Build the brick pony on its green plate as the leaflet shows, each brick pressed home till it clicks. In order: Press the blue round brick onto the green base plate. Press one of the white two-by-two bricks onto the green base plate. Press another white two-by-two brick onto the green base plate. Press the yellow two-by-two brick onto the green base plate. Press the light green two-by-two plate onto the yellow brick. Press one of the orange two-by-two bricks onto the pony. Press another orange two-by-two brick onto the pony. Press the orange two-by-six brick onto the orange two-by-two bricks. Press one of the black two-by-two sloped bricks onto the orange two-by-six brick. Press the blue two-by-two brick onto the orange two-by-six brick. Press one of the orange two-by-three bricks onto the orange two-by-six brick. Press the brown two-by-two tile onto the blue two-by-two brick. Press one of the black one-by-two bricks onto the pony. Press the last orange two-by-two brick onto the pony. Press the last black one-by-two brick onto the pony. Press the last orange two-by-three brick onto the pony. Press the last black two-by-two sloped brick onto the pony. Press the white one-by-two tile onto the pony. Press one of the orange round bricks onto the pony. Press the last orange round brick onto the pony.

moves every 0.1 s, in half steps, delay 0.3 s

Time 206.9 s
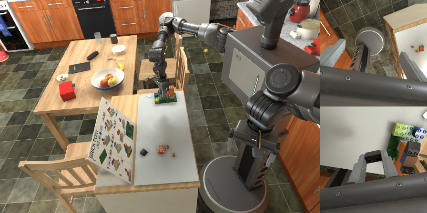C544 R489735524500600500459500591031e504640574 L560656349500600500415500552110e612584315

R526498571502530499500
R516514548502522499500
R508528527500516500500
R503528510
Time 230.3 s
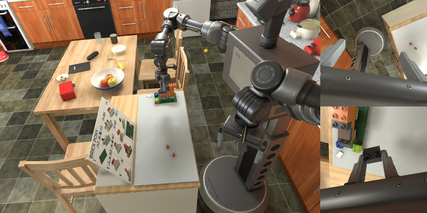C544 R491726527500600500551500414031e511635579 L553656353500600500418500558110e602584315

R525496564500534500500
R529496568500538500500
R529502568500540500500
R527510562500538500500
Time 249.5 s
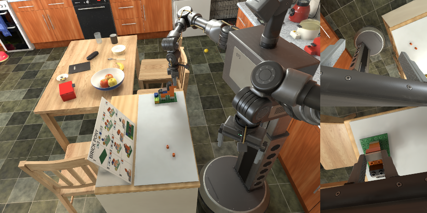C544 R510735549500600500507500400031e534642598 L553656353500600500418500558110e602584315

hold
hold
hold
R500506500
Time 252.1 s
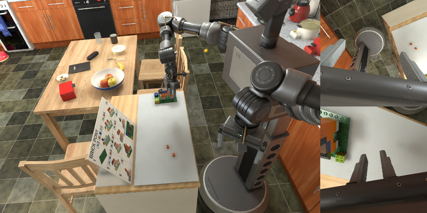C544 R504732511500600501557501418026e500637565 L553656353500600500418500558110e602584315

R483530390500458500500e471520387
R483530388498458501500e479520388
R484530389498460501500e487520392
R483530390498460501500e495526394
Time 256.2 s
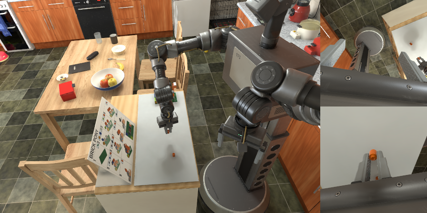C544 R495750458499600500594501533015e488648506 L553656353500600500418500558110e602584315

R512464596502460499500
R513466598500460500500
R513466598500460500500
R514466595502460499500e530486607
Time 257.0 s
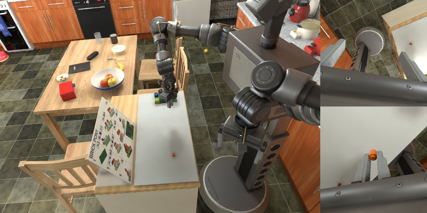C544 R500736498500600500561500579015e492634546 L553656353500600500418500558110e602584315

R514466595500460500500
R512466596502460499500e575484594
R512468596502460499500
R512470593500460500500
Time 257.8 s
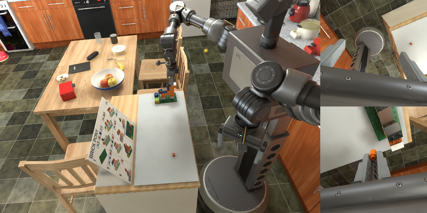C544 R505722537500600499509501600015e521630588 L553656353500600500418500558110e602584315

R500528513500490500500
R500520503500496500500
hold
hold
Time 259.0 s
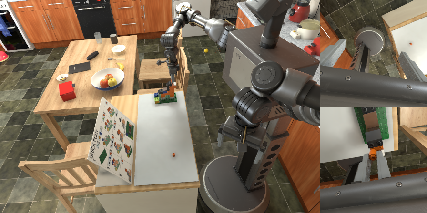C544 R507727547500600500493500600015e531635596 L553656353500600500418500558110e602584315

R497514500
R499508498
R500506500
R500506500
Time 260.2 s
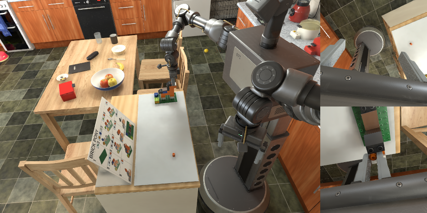C544 R507734547500600500493500600015e529637595 L553656353500600500418500558110e602584315

R500504500
R500502500500500500510
R500502500500500500508
hold
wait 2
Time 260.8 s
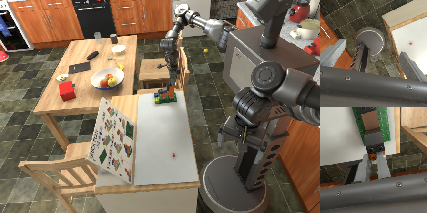C544 R507734547500600500493500600015e529637595 L553656353500600500418500558110e602584315

hold
R500478500
R500460497
R499458478500498500500
R499470456500496500495
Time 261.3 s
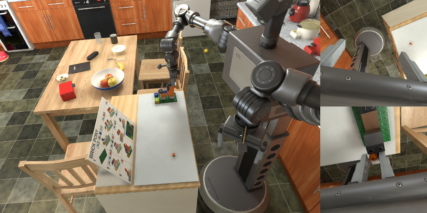C544 R507734547500600500493500600023e529637595 L553656353500600500418500558110e602584315

R496490425500494500500
R494506402500492500500
R494518389499490498500
R495522386499492498500
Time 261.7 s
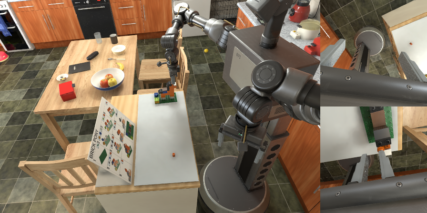C544 R507727541499600500491500600022e527635594 L553656354500600500418500558110e602584315

R496524388500492500500
R496524388500492500500e419510376
R496524388500492500500e431510374
R494524389500492500500e445516379
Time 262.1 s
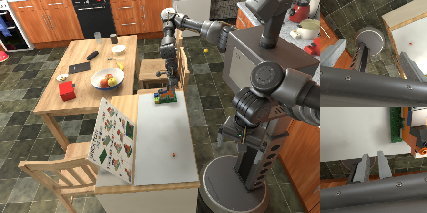C544 R505730518500600500486500599018e508634575 L553656353500600500418500558110e602584315

R494524389498492501500e457522382
R494524389498492501500e466522381
R494524389500492500500e475520384
R494524389499490498500e485520384
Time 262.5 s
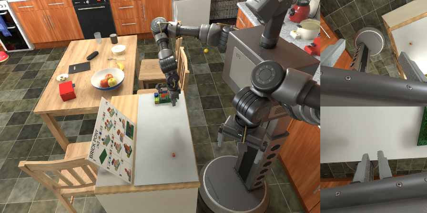C544 R505736495500600501480499598018e493636549 L553656353500600500418500558110e602584315

R494526389498490501500
R496524388498492501500
R496524391498492501500
R496524391500492500500
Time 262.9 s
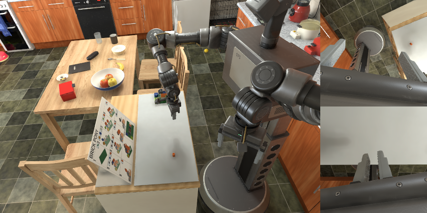C544 R503741472500600501473500596018e487641525 L553656353500600500418500558110e602584315

R494524389500492500500
R494524392498492501500
R494528402498492501500e527520410
R496532415498492501500e529520418
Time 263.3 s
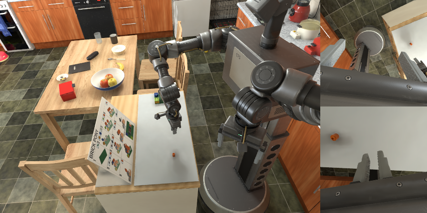C544 R502746449500600501468499595018e488646502 L553656353500600500418500558110e602584315

R498534437
R497534460498496501500
R498526481
R499520496
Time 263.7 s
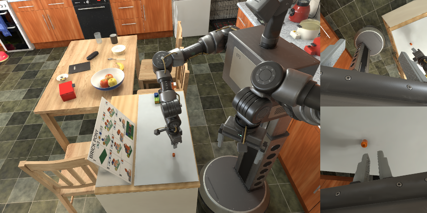C544 R502752430500600500463500593018e494650483 L553657353500600500418500558110e602584315

hold
R500502500500500500500
R500500500
hold
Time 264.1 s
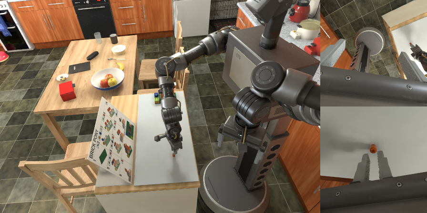C544 R501757426500600500462500592018e496655477 L553656353500600500418500558110e602584315

hold
R501508502
R501514502
R503518500
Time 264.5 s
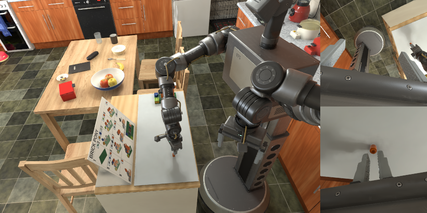C544 R501757426500600500462500592018e497655477 L553656353500600500418500558110e602584315

R500516500
R500512500
R500508500
hold
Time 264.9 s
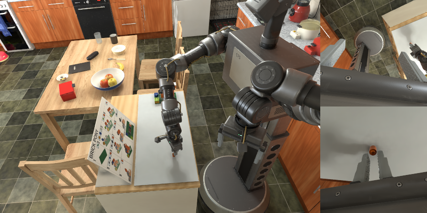C544 R502760426500600500462500592018e497657477 L553656353500600500418500558110e602584315

hold
R498500501500500500483
hold
hold
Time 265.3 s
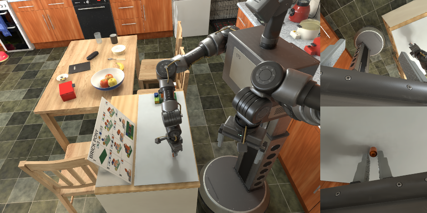C544 R502762426500600500462500592018e497658476 L553656353500600500418500558110e602584315

R501500502
hold
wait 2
R500480507500498500500
R500458517500496500500
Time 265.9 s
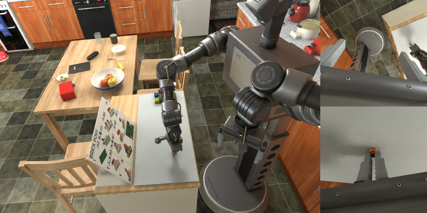C544 R502762426500600500462500592008e497658477 L553656353500600500418500558110e602584315

R501446544500494500500
R504450575500492500500
R504454599500490500500
R506460611502488499500e470460597
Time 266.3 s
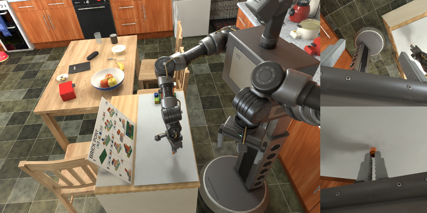C544 R501758427500600500460500592008e496655479 L553656353500600500418500558110e602584315

R505464614500488497500e477460600
R505466614502488499500e482460603
R504466612502488499500e488462604
R505466614502488499500
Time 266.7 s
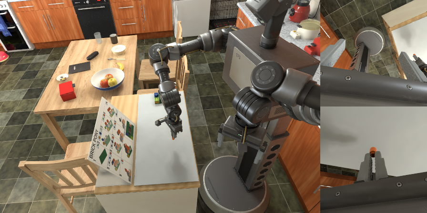C544 R502747448499600500453500588008e489647496 L553656353500600500418500558110e602584315

R504464612500488500500
R505466614500490500500
R505466614502490499500
R504466612502488499500
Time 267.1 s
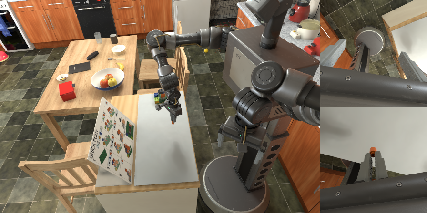C544 R503740472500600500446500584008e487639518 L553656353500600500418500558110e602584315

R504466612502488499500e539468623
R506466611500488500500e551470622
R505466614500488500500e563474625
R506466615500488500500
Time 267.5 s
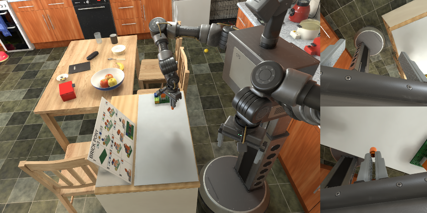C544 R504733495500600500439500579008e491633543 L553656353500600500418500558110e602584315

R505466614502490499500
R504466612503490500500
R504466612503488500500
R506470608502488499500
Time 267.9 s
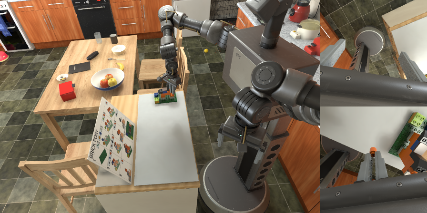C544 R505727516500600499433500574008e504628569 L553656353500600500418500558110e602584315

R505480596502490499500
R503492580500492500500
R500512557
R498528534503496500500
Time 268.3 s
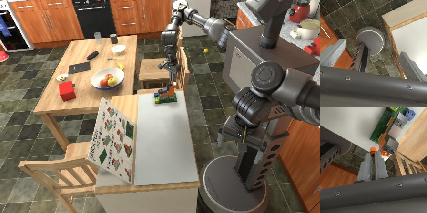C544 R506719541500600499427500568008e525630592 L553656353500600500418500558110e602584315

R497528512503498500500
R498520501
hold
hold
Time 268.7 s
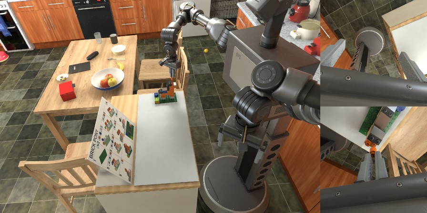C544 R506722551500600500424500565008e536635600 L553656354500600500418500558110e602584315

R501500502
hold
hold
R501504502
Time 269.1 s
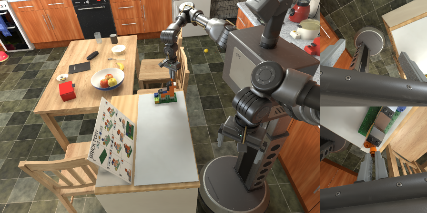C544 R506724551500600500424500565008e536635599 L553656353500600500418500558110e602584315

R502510503
R501516502
R500520500
R499520498
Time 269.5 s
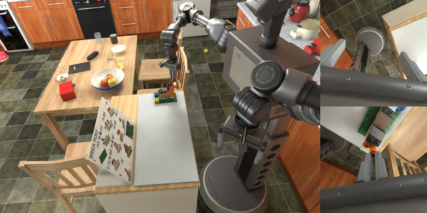C544 R507725552500600500424500566008e536636599 L553656353500600500418500558110e602584315

R498514497
R498510497
R500506500
R501506502
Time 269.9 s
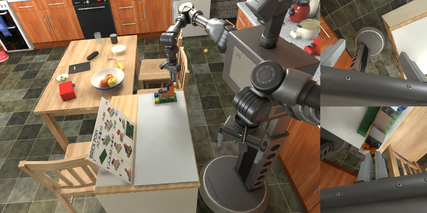C544 R506729552500600500424500566008e535637599 L553656353500600500418500558110e602584315

R501506502
R500508500
R500512500
R500514500
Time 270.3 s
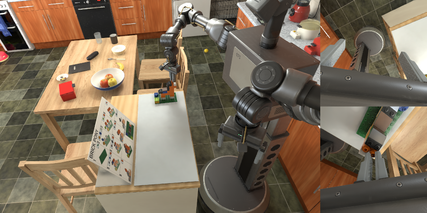C544 R506730552500600500424500566008e535637599 L553656353500600500418500558110e602584315

R500516500
hold
hold
R500504500500500500500
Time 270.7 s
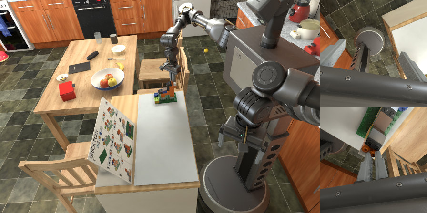C544 R506730552499600501425499566008e535637599 L554656353500600500418500558110e602584315

R502496499
hold
hold
hold
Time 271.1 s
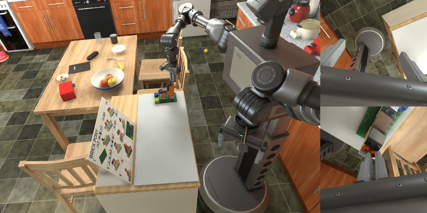C544 R506730552499600500424499566008e535637599 L553657353500600500418500558110e602584315

hold
R500502500
R500506500
R500512500
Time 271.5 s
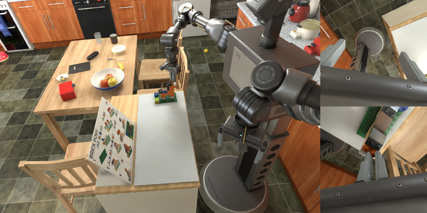C544 R507730551499600500424499566008e535637599 L553656353500600500418500558110e602584315

R500516500
R501518502
R501520502
hold
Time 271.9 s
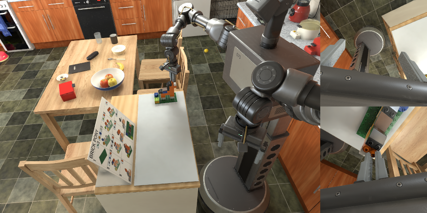C544 R506730551499600501424499566008e535637599 L553656353500600500418500558110e602584315

hold
R502506503
R502496503
R500494503
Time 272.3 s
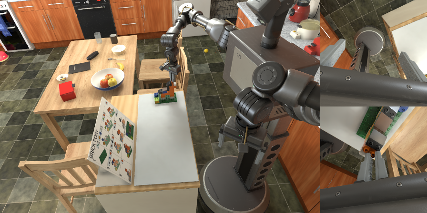C544 R506730551499600501424498566008e535637599 L553657353500600500418500558110e602584315

hold
hold
hold
hold
